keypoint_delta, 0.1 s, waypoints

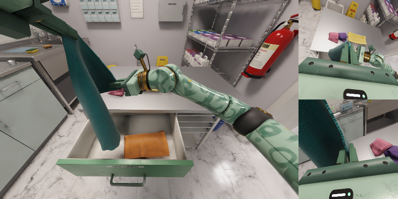R -138 204 338, -93 26 27, 28 0 96, 9. L -182 31 269, 20 53 82, 98 -18 -13, 3. Base. Head 0 40. Camera 1222, 0 64 77, 100 0 0

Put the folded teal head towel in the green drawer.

R500500500502500505499499495 L499501501496500500505499499 B499500500 E505501
